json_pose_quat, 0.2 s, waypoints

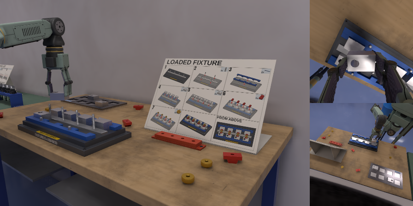R 543 -107 1005, 1 0 -100, 83 -56 0, 60. Base. Camera 448 -1133 1164, 44 87 -22, 89 -46 -2
{"arm": {"position": [0.543, -0.107, 1.005], "rotation": [0.000, -0.884, -0.467, -0.003], "gripper": 0.060}, "base": [0.000, 0.000, 0.000]}

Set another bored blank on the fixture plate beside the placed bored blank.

{"arm": {"position": [0.521, -0.163, 1.008], "rotation": [-0.001, -0.953, -0.302, 0.002], "gripper": 0.050}}
